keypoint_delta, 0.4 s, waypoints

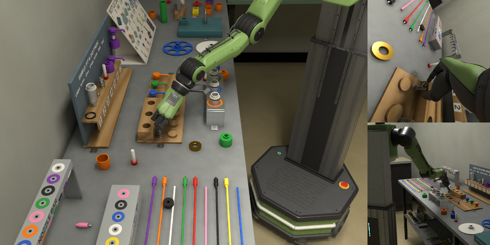R -104 793 991, -47 87 18, -36 0 -93, 16, tips 15 25 125, 15 68 126, 6 43 74, -10 40 66. Base. Camera 857, -2 62 78, 100 3 0

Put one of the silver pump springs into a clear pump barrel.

R500513500499500495502500504t500500500i500500500m500500501r500500501 B500500500
